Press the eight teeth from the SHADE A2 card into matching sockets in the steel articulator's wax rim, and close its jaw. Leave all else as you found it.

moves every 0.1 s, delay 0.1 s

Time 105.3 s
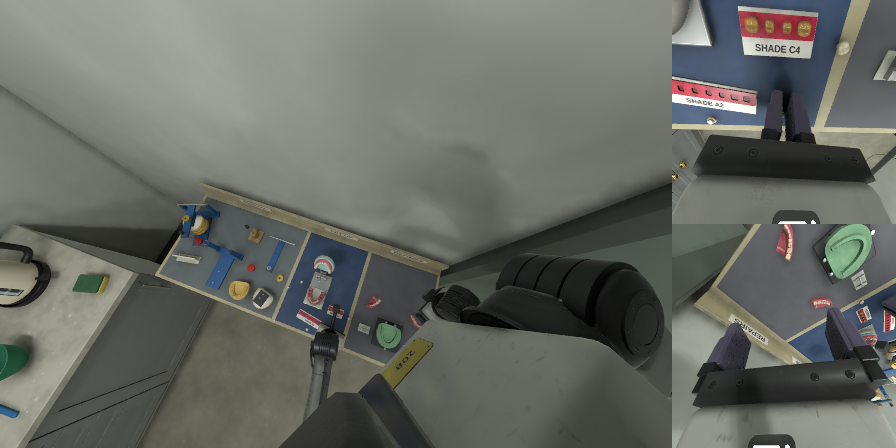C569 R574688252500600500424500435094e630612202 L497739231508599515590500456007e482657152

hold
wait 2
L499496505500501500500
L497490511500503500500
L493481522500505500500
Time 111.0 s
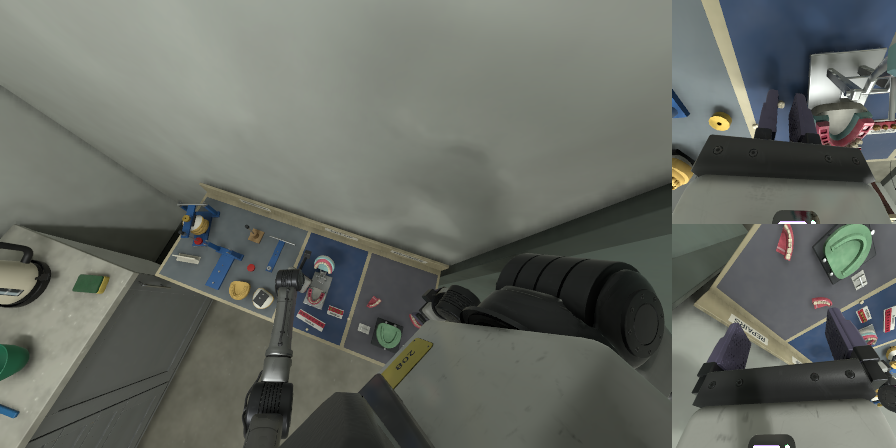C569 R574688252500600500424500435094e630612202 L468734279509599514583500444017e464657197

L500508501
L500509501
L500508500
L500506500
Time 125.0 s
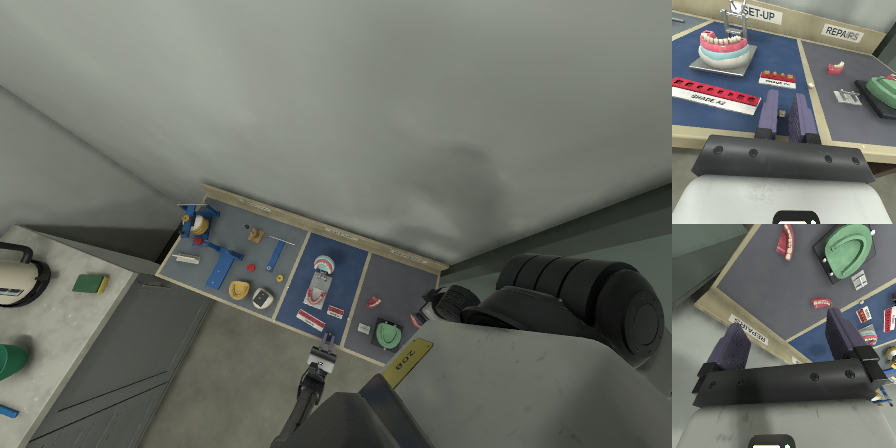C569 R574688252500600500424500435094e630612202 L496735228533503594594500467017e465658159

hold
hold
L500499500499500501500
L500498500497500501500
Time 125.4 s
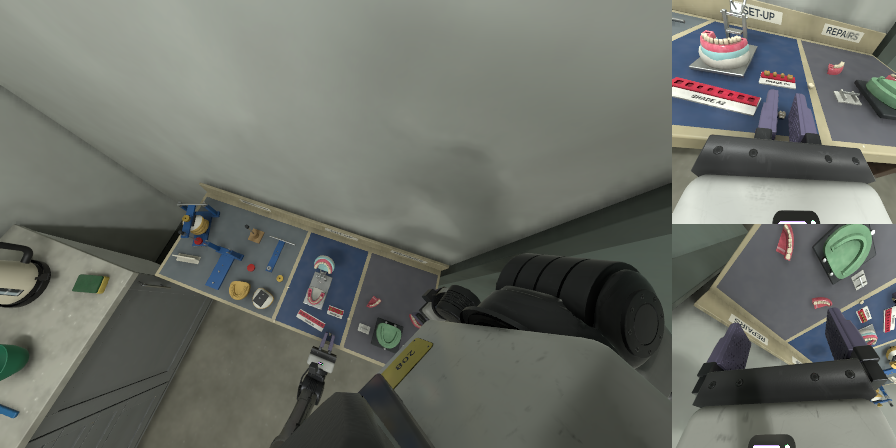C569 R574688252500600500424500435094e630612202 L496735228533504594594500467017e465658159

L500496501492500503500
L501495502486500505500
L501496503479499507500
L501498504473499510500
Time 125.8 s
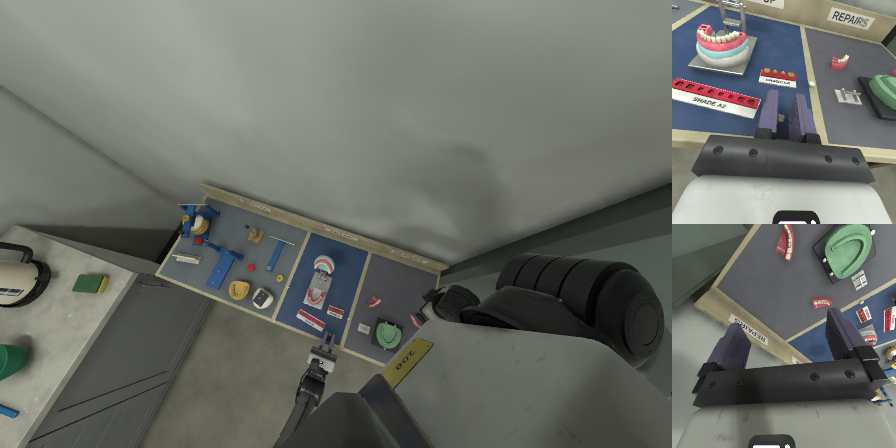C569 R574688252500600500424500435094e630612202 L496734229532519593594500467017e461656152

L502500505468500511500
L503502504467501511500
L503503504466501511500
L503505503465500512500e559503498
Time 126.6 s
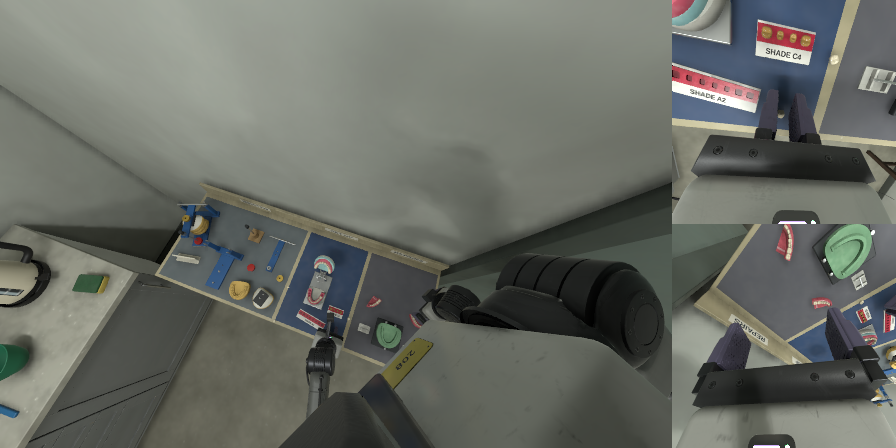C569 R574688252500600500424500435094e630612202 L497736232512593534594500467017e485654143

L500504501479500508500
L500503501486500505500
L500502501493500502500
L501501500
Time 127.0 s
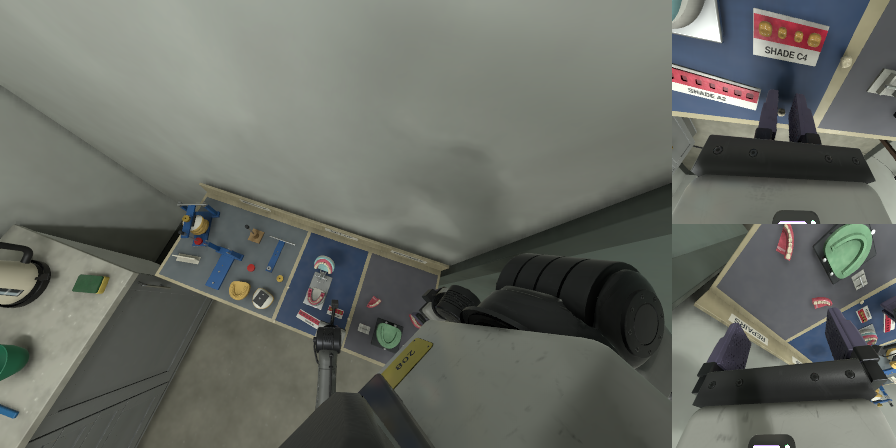C569 R574688253500600500424500435094e630612201 L497737232503600508595500467017e493656154

hold
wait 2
L500501500500499500500
L499502499500497500500
L499503498500496500500
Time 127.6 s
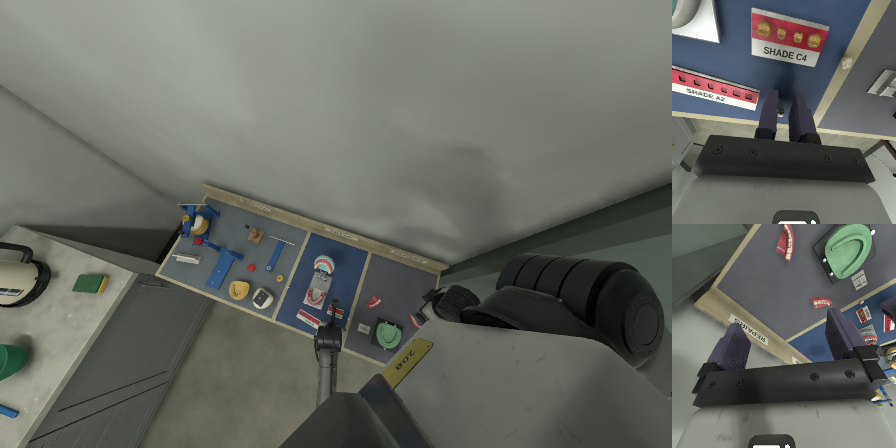C569 R574688252500600500424500435094e630612202 L498737232502600507595500468017e493656155

L499505497500495500500
L499505498
L499503500
hold
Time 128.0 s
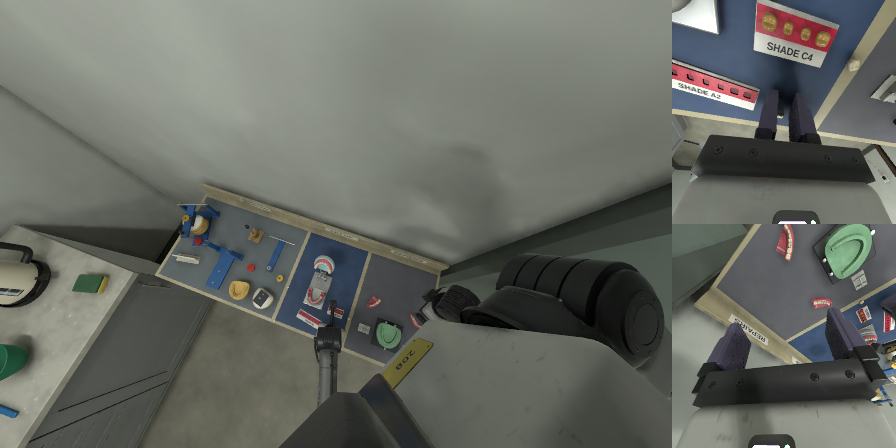C569 R574688252500600500424500435094e630612202 L497739231502600507596500473017e494656155

hold
L500500500500500500483
hold
hold
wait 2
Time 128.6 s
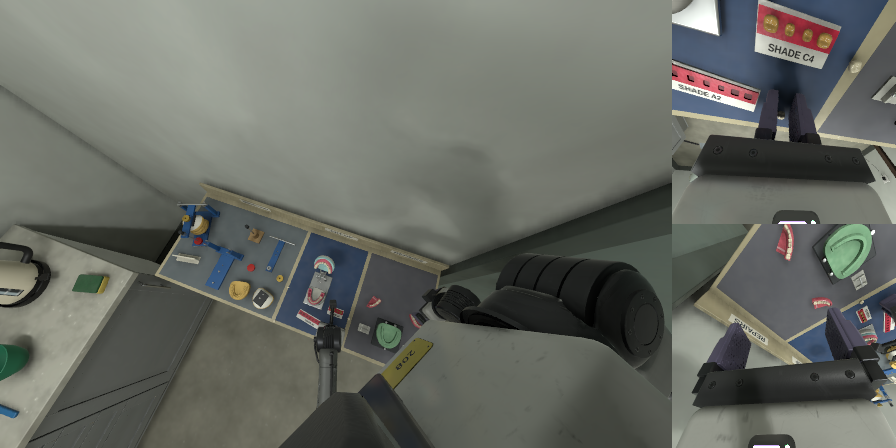C569 R574688252500600500424500435094e630612202 L497739232502600507596500473013e494656156

hold
hold
hold
L500495500503500500500
L500489500507499498500
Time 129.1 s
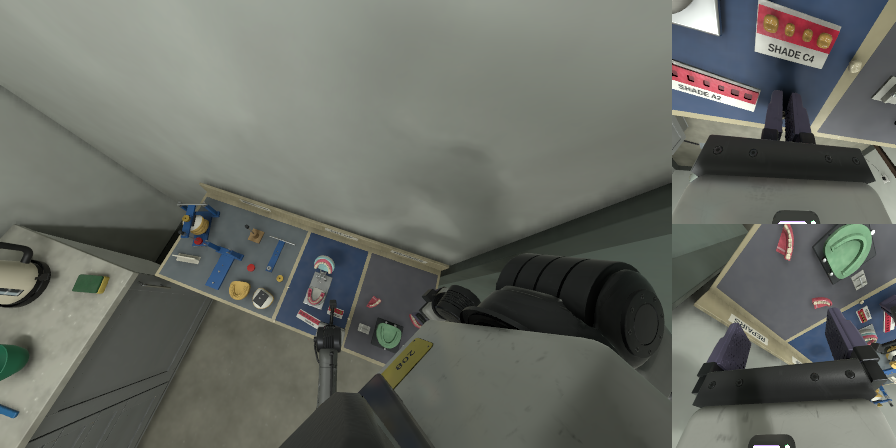C569 R574688253500600500424500435094e630612202 L497739232502600507596500473008e494656156

L500486499515499496500
L500487499522499494500
L499490499529499492500
L499493499533498491500
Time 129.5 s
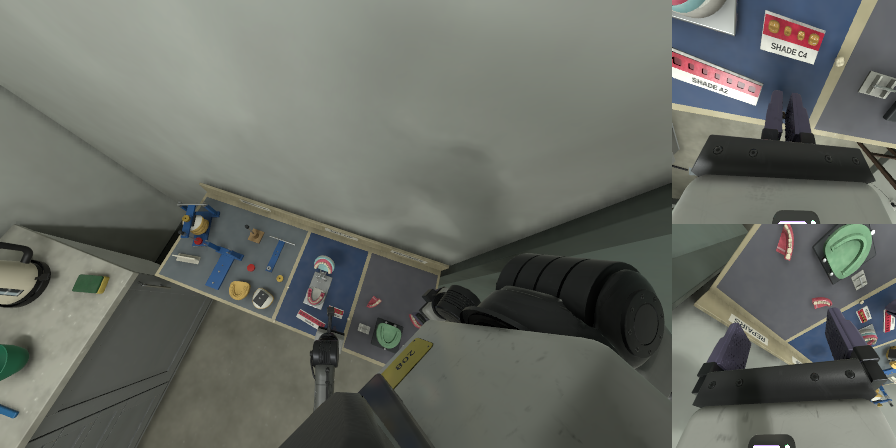C569 R574688252500600500424500435094e630612202 L497734232508595531597500475008e492654146

L499495498535498491500
L500495498536498491500
L499496497536498492500
L498497496535498492500
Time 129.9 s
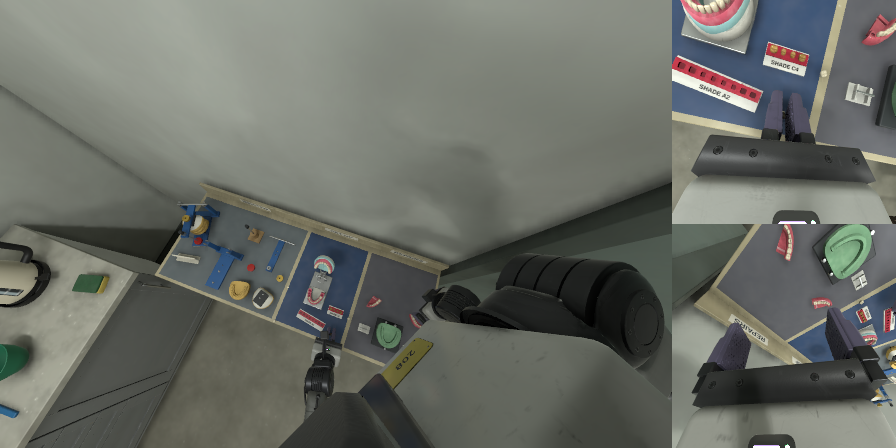C569 R574688252500600500424500435094e630612202 L497731231517566573597500478008e480650135

L498499496532498493500
L498501497527499494500
L499504498519499496500
L499507499512499497500
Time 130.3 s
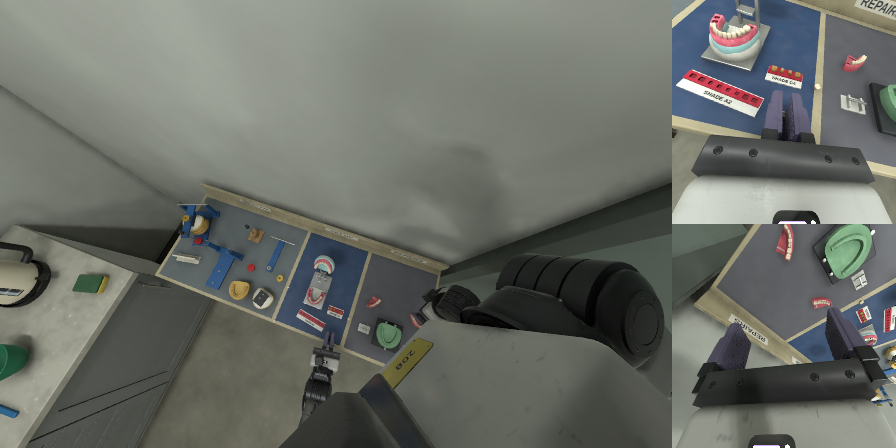C569 R574688252500600500424500435094e630612202 L496732229519528594598500480008e469652140

L500506500
L501505500
L500504500
L500504500
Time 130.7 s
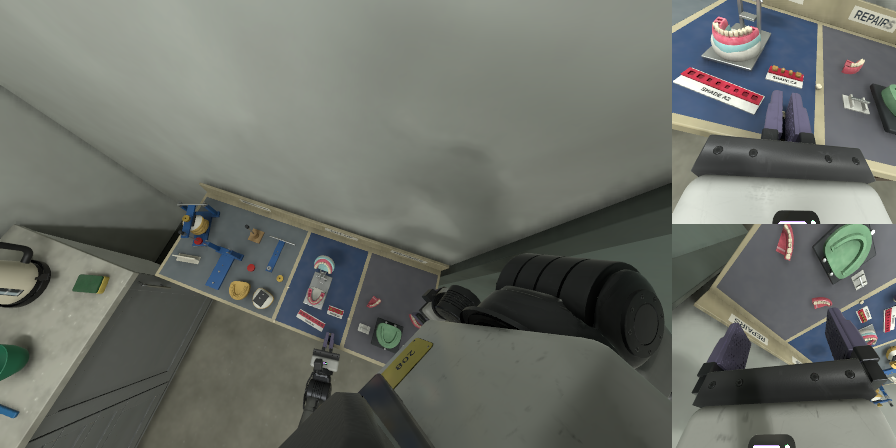C569 R574688252500600500424500435094e630612201 L496734229519521596598500481008e470655145

hold
L500502500500500500510
L500501500500500500509
hold
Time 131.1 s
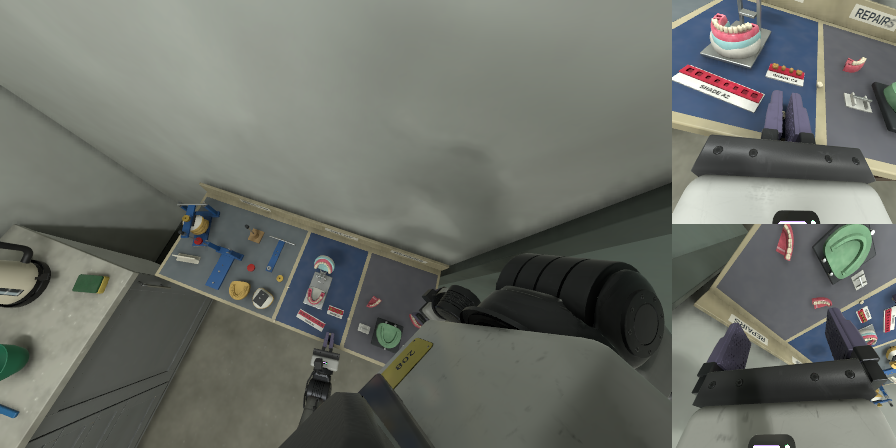C569 R574688252500600500424500435094e630612201 L496735229519521596598500481008e470655146

hold
hold
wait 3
L500499500
L500497500498500501500
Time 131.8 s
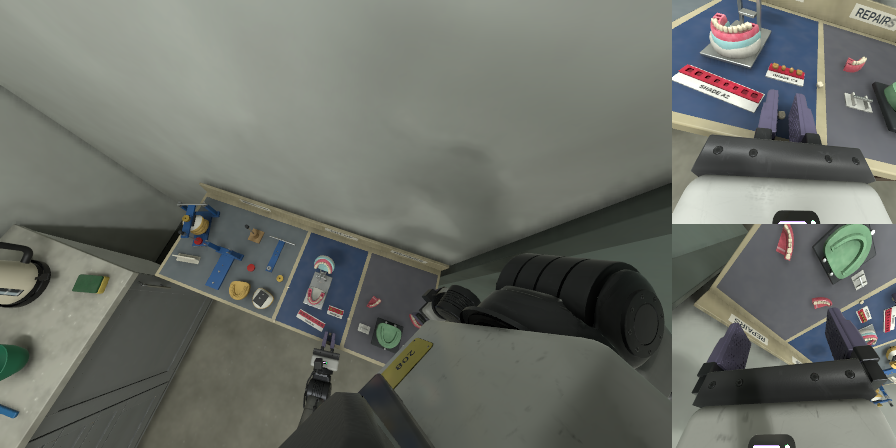C569 R574688252500600500424500435094e630612202 L496735229519521596598500481017e470655146

L500496501492500502500
L500495501485500503500
L501496502477500505500
L501498503471500506500
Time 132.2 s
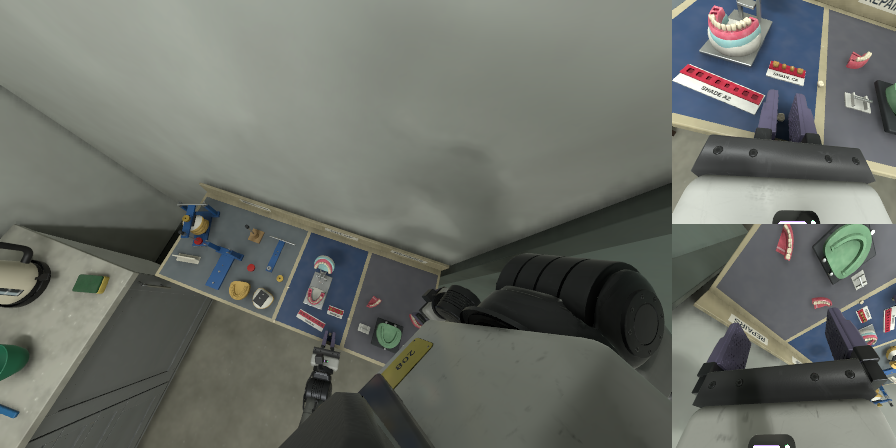C569 R574688252500600500424500435094e630612202 L496733230518536592598500481017e470653141

L502501504467500506500
L502503503465500507500
L501505502463500507500e554500512
L500506500463500507500
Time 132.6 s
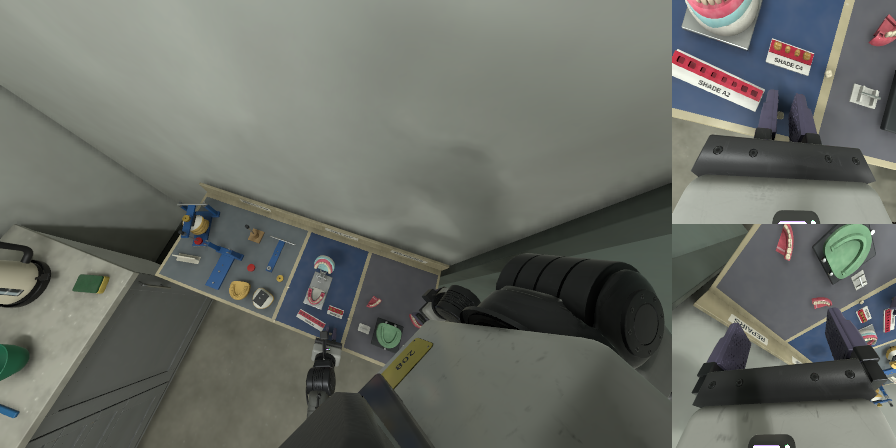C569 R574688252500600500424500435094e630612202 L497734231513576564598500480017e484650135

L498506500466500507500
L500505500472500506500
L501503501480500505500
L500502501487499503500
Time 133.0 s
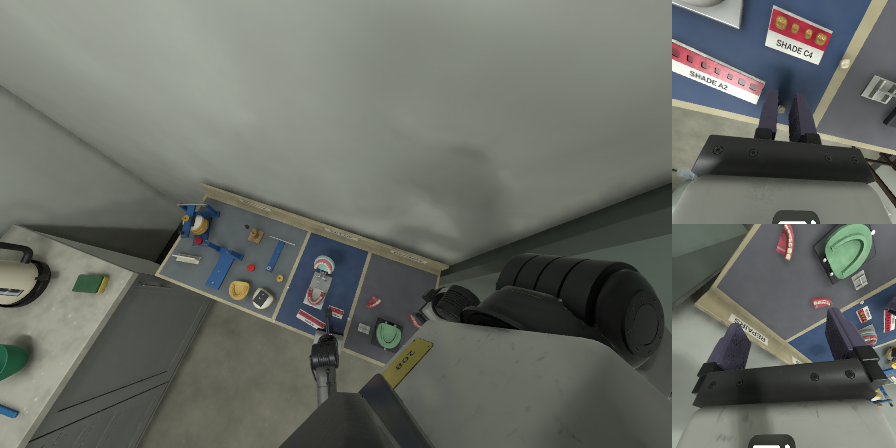C569 R574688253500600500424500435094e630612201 L497736231505597525598500480017e499652146

hold
L500501500498500501500
hold
hold
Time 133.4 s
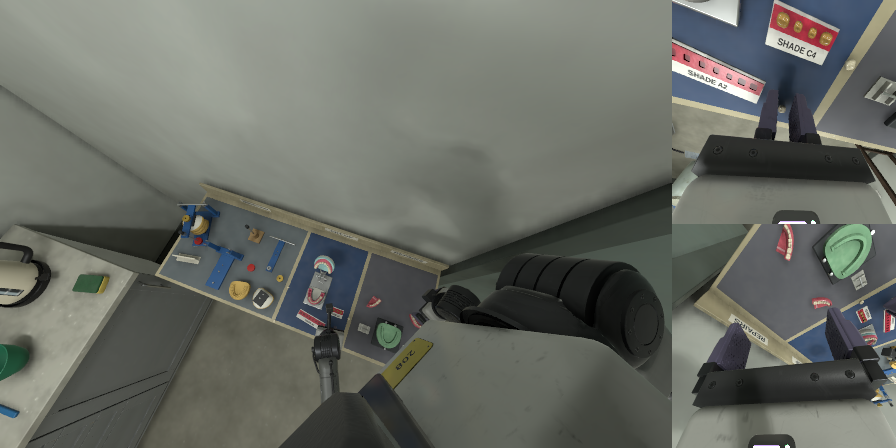C569 R574688252500600500424500435094e630612201 L496736231503598517598501481017e501653151

hold
hold
L500502500500497500500
L500505500500495499500
L501506500500496499500
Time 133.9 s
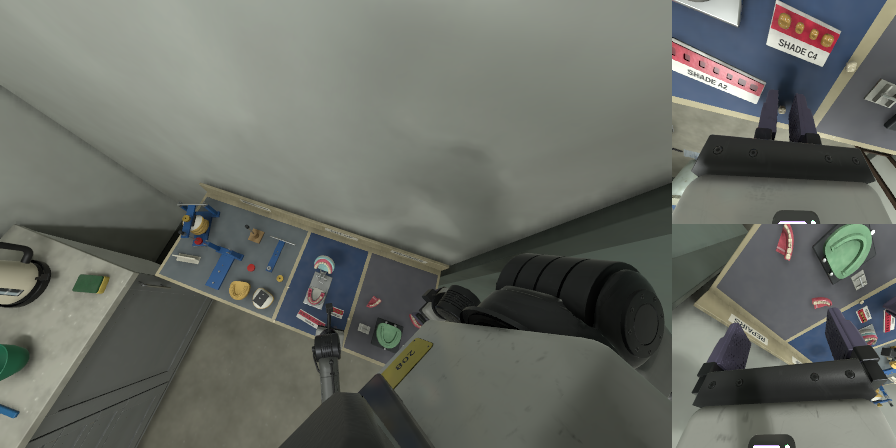C569 R574688252500600500424500435094e630612202 L496737231502598517599500484017e502653151

L500505500500498500500
L500503500
hold
hold
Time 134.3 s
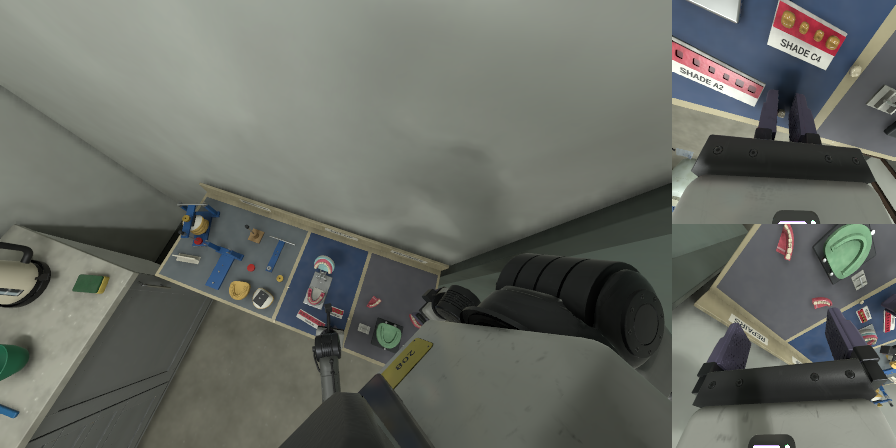C569 R574688252500600500424500435094e630612202 L497739231502598517599500486017e502653152

L500500500500500500483
hold
hold
hold
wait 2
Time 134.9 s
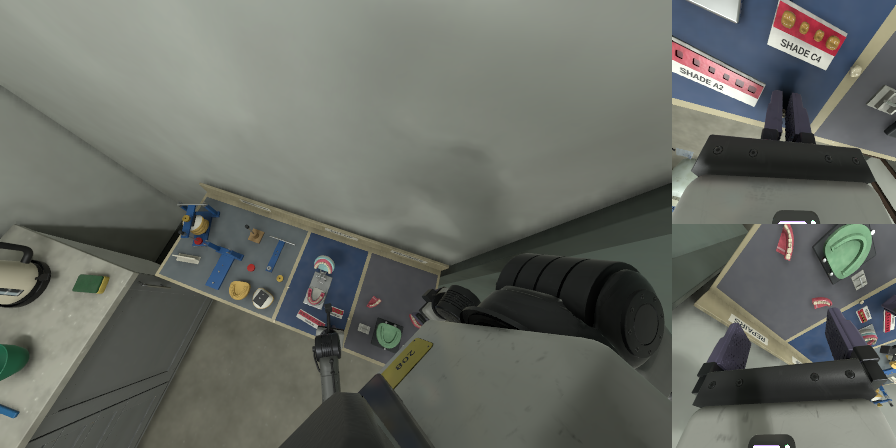C569 R574688252500600500424500435094e630612202 L497739231502598517599500486008e502653152

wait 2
L500496501
L500490502
L499481509500502500500
L497474517500505500500
L494471530500508500500
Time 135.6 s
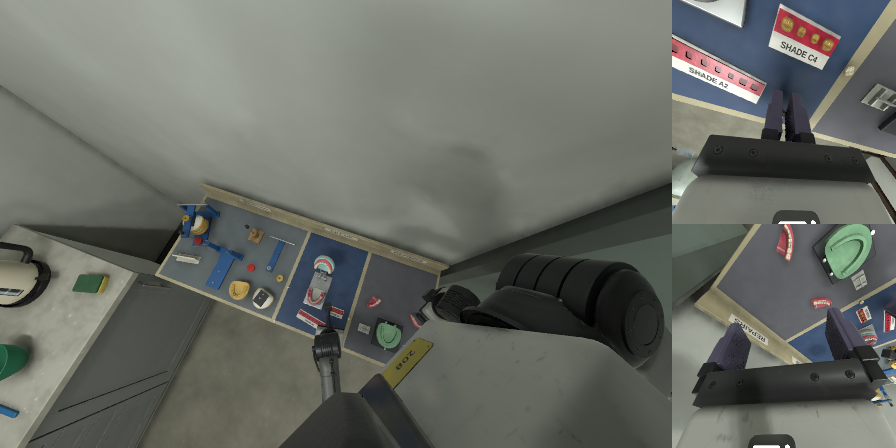C569 R574688252500600500424500435094e630612202 L496735233503598517599500485008e503653152

L492474539500510500500
L490482548500512500500
L489490551500513500500
L490498547500511500500
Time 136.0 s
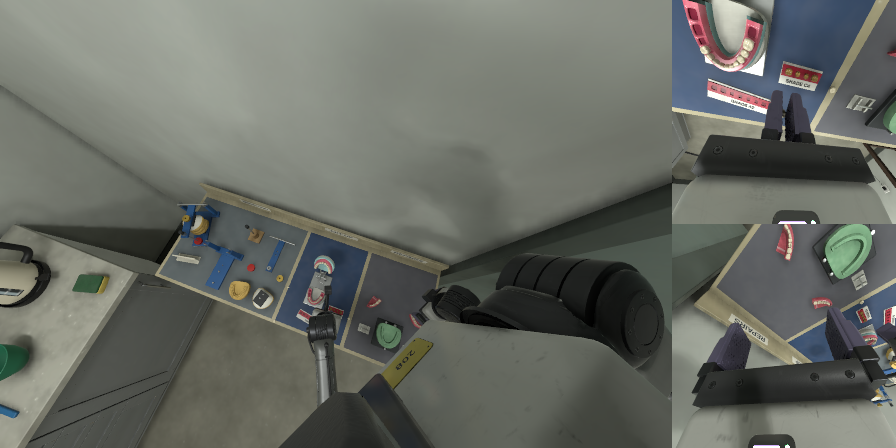C569 R574688252500600500424500435094e630612202 L493724248505599517596500472008e498656162

L493503538500509500500
L495505525500507500500
L497505516500504500500
L498504507500502500500
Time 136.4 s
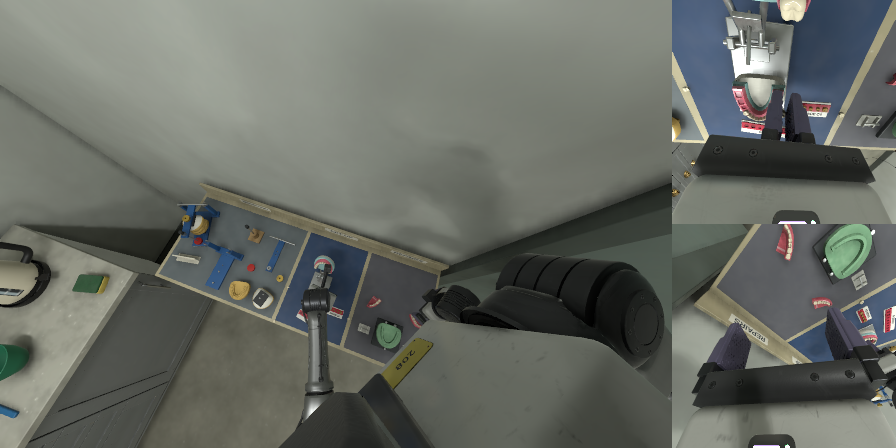C569 R574688253500600500424500435094e630612201 L490724264507599516591500458008e491659178

hold
hold
hold
hold
L500502500
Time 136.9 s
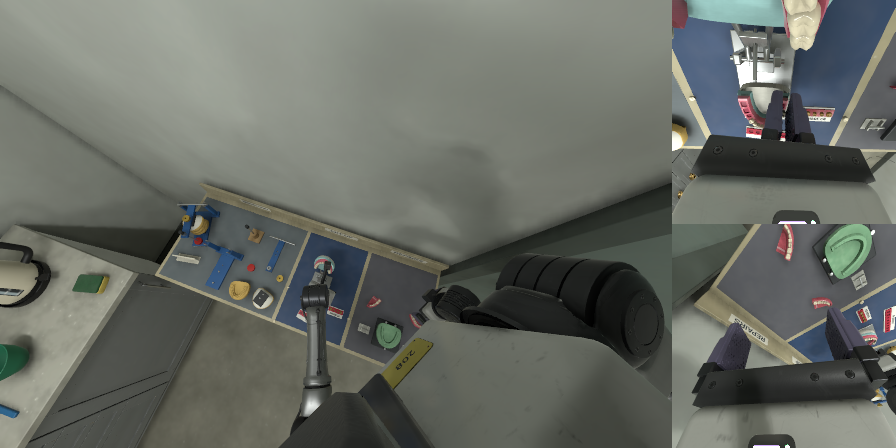C569 R574688252500600500424500435094e630612201 L489725266507599515590500457008e490659180

L500504499
L500505500
L500506500
L500505500
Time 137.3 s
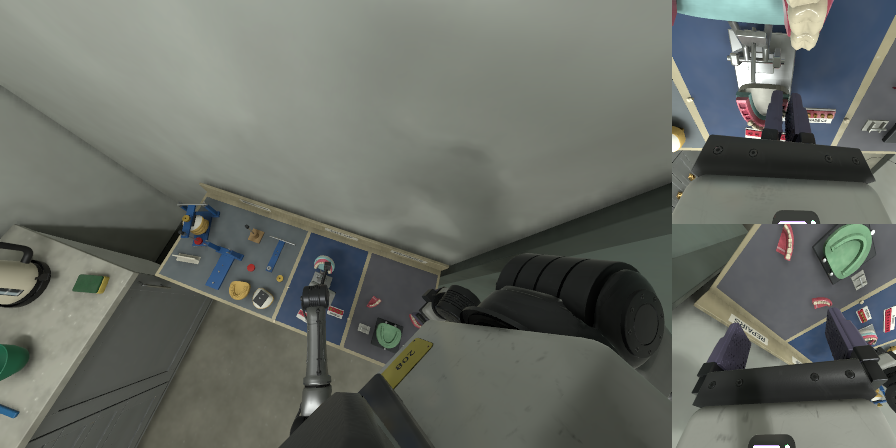C569 R574688252500600500424500435094e630612202 L489727266507599516590500457008e490659180

L500504500
L500503500
L500503500
L500503500
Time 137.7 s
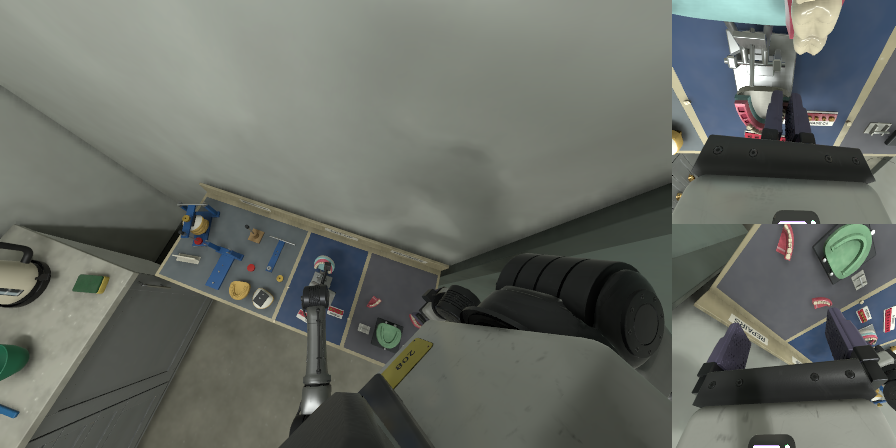C569 R574688253500600500424500435094e630612202 L489729266507599516590500457008e490659181

L500504500
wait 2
L500502500
L500501500501500500510
L500500500501500500509
hold
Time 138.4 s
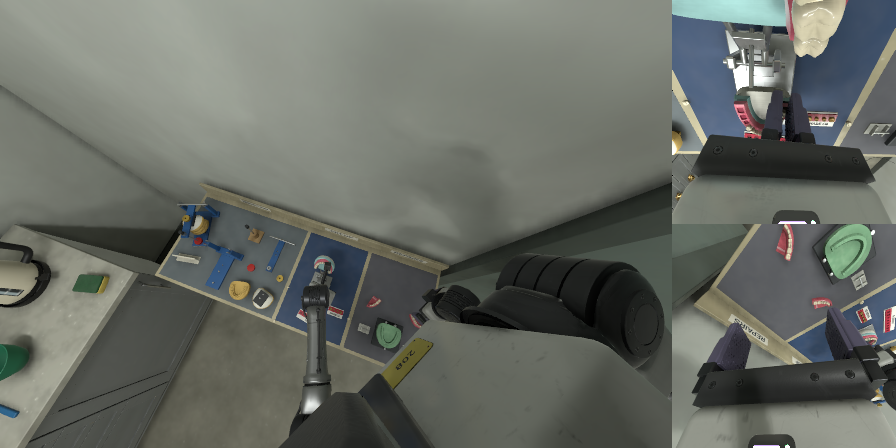C569 R574688252500600500424500435094e630612202 L489729266507599516590500457008e490659181

hold
hold
hold
hold
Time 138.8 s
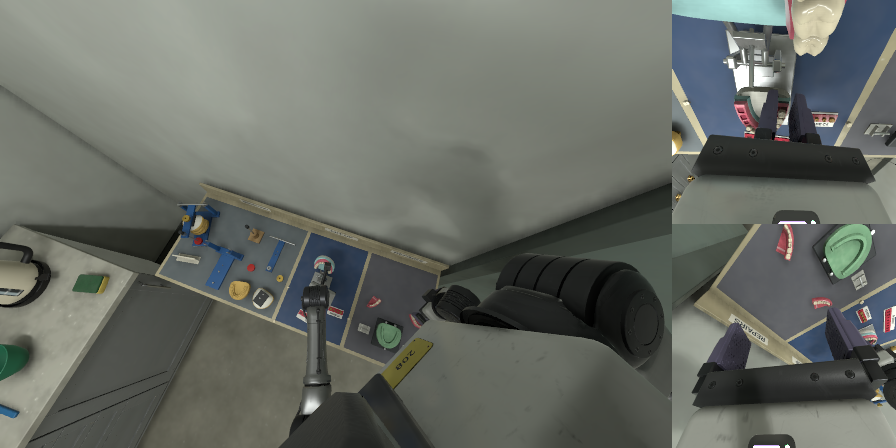C569 R574688252500600500424500435094e630612202 L489729266507598516590500457017e490659181

hold
L499495500499501500500
L497489500499503500500
L491487502499509500500
L483490503499517501500
L472495506498528502500e466502511
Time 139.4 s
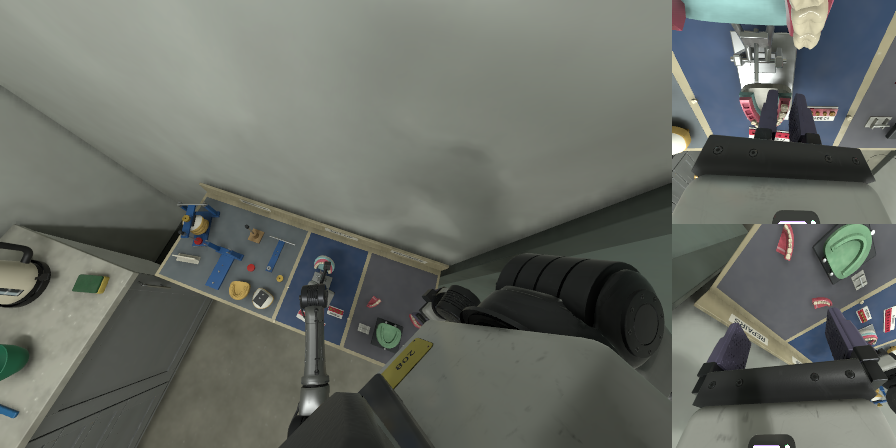C569 R574688252500600500424500435094e630612201 L488726266508599514587500452017e488659181

L463501507498537502500e455500517
L457508508498544503500e447497521
L453514507497546504500e447493523
L457520506498542503500
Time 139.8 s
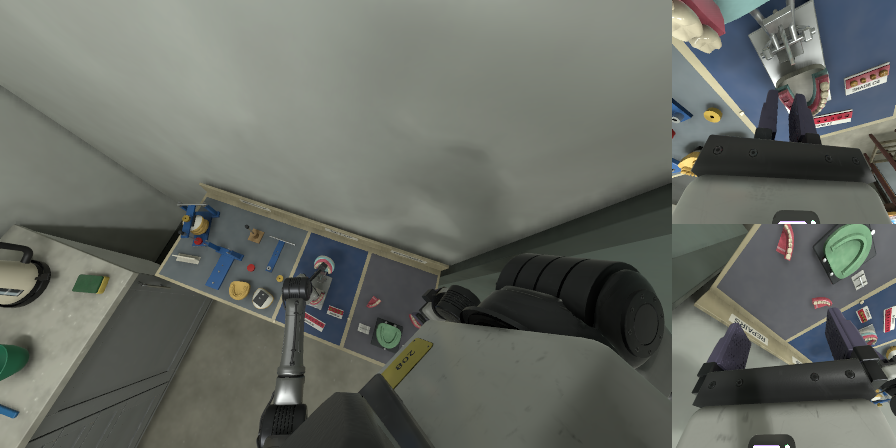C569 R574688252500600500424500435094e630612201 L474726269510599507553501415017e470659187

L464522504499535503500
L474519502500524502500
L484512502500515501500
L493505502500507501500
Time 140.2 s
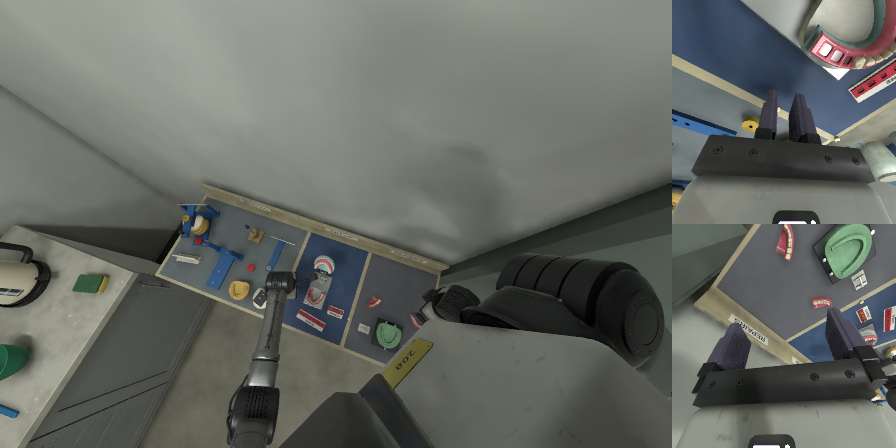C569 R574688252500600500424500435094e630612201 L458734271507600500505500400017e455656195

hold
hold
hold
L500500500
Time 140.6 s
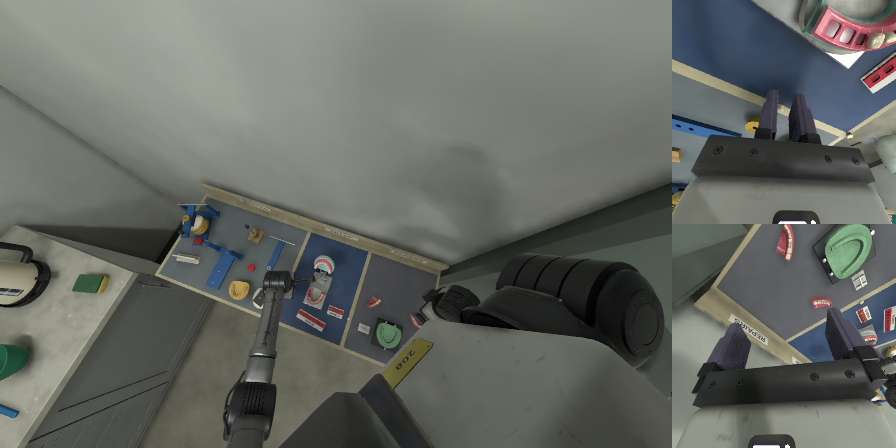C569 R574688252500600500424500435094e630612202 L456735271506600500499500400017e454655197

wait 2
L500502500
L499504499500501500500
L500507500
L500510500
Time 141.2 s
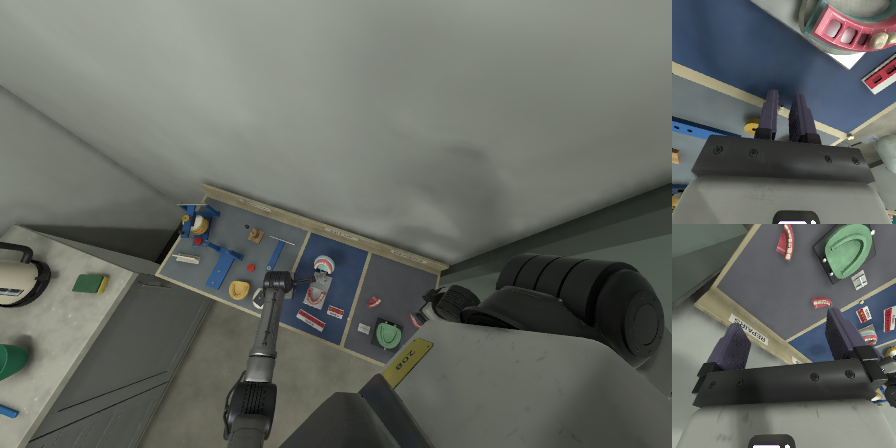C569 R574688252500600500424500435094e630612202 L456737271507600500498500400017e454655197

L500509500
L499506500
hold
hold
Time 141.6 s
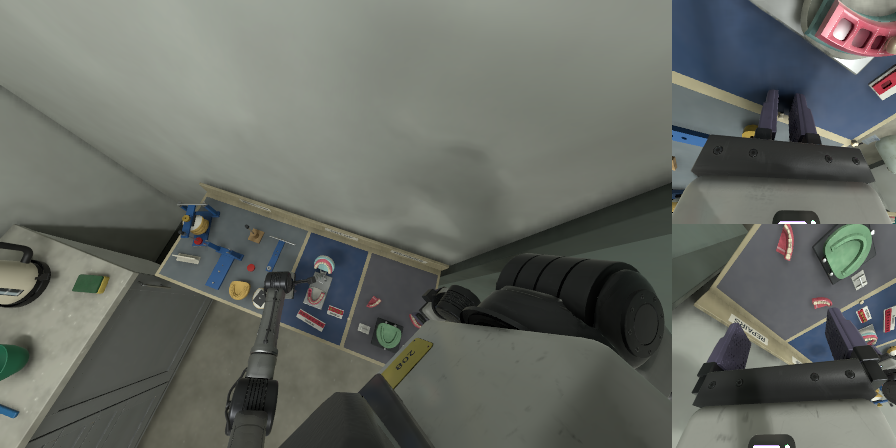C569 R574688252500600500424500435094e630612202 L456740271507600500498500400017e455655199

hold
L500500499500500500483
hold
hold
hold
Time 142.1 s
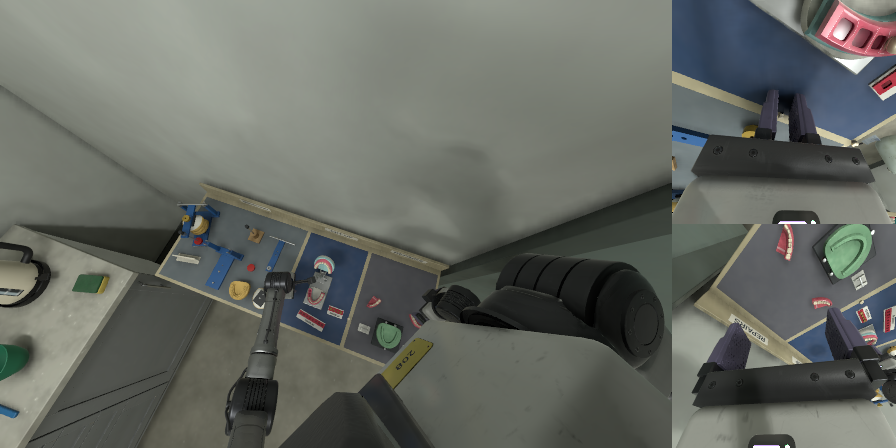C569 R574688252500600500424500435094e630612201 L456740271507600500498500400015e455655199

hold
hold
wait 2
L500495500500496500500
L500488499500490500500
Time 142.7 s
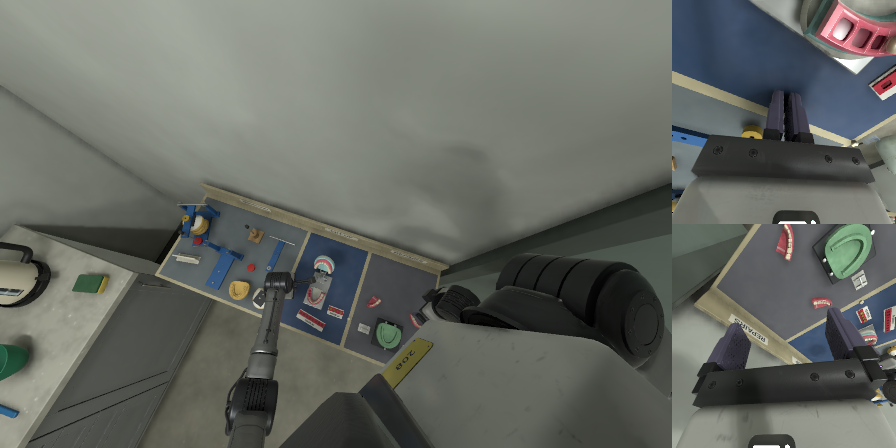C569 R574688252500600500424500435094e630612202 L456740271507600500498500400006e455655199

L500476498500481500500
L499466497500472500500
L497462496500463500500
L496463495500457500500
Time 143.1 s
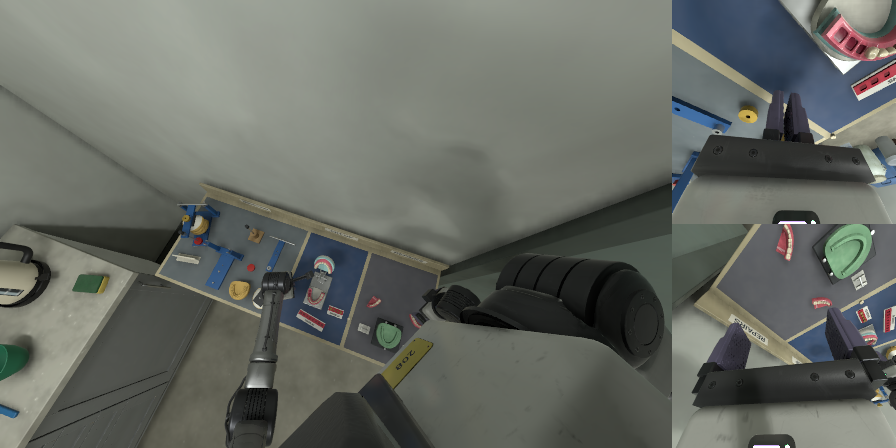C569 R574688252500600500424500435094e630612202 L456730270506600502524500403006e456656193

L495472494500454500500e524506484
L494482493500453500500e529506489
L494492492500452500500
L492498491500452500500
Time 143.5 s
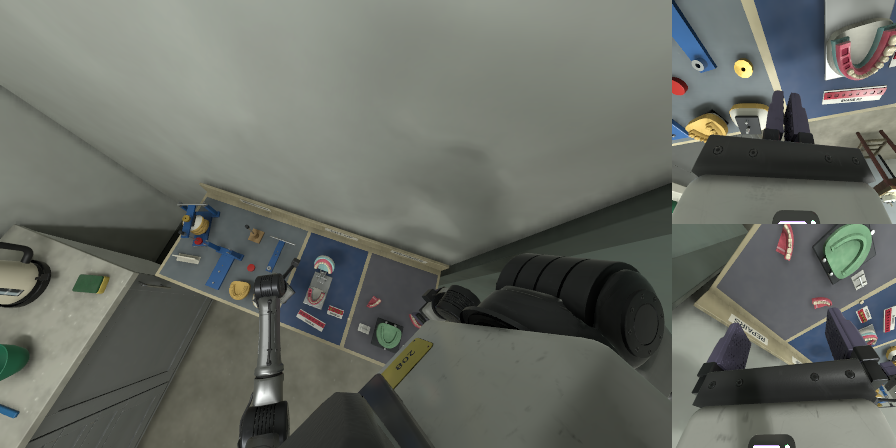C569 R574688252500600500424500435094e630612202 L454718268504600505577500437006e465659186

L492500490500453500500
L492500489500454500500
L492500488500454500500
L492501486500453500500
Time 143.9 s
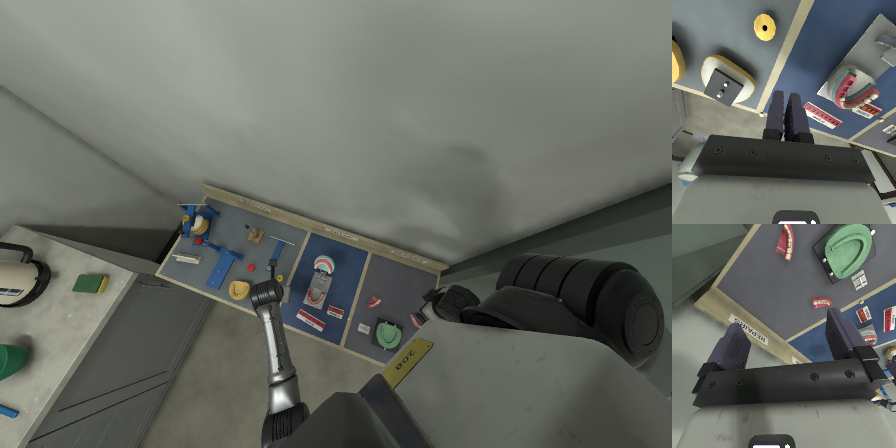C569 R574688252500600500424500435094e630612201 L450718263500600507600500501006e477660184

L492502485500453501500
L493505484500453501500
L493512483500453500500e519497502
L494519482500454500500e508499497
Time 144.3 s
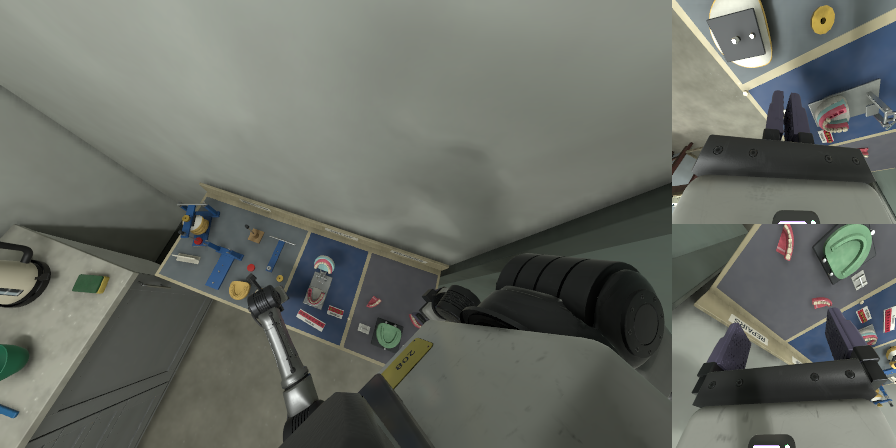C569 R574688252500600500424500435094e630612201 L447719257495600506577500564006e490659185

L494526481499456500500e503500497
L497531483500460500500e498501497
L499531487500468500500e497500500
L498526490500478500500
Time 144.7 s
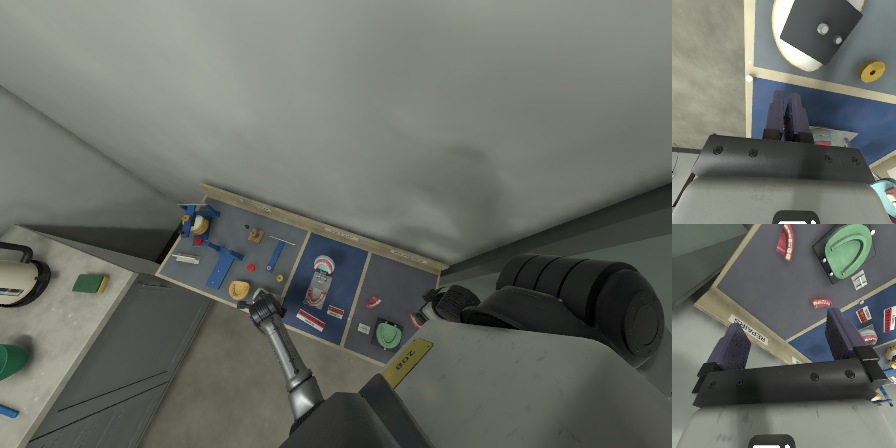C569 R574688253500600500424500435094e630612201 L445729250493600501524500597006e492659184

L499519496500487500500
L500513499
L500508500
L500505500500500500500
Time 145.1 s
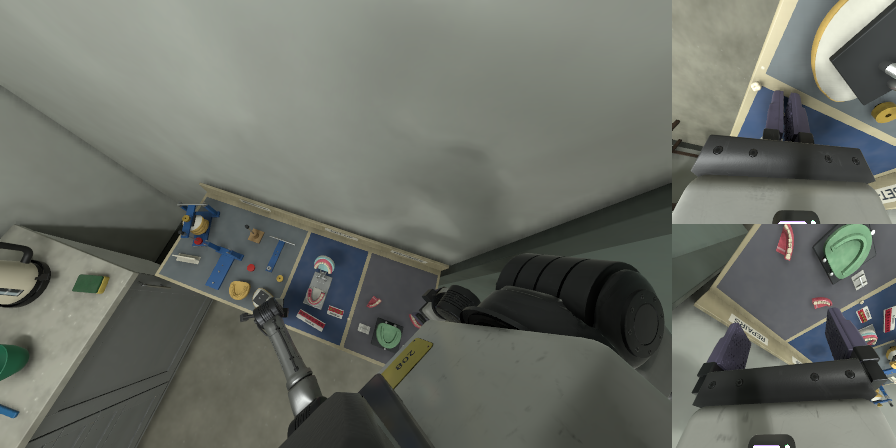C569 R574688253500600500424500435094e630612201 L445738247493600500502500600006e491658186

L500503500
L500503500500500500511
hold
hold
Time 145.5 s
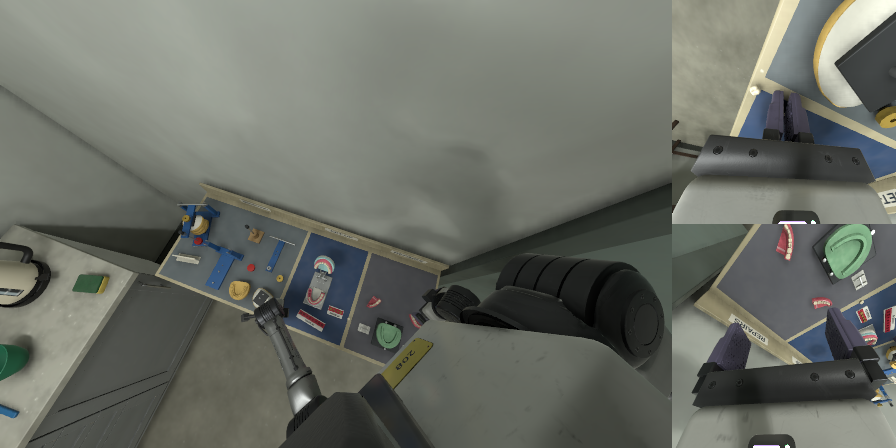C569 R574688252500600500424500435094e630612202 L445740247493600500502500600006e490659187

hold
hold
hold
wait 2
L500495500
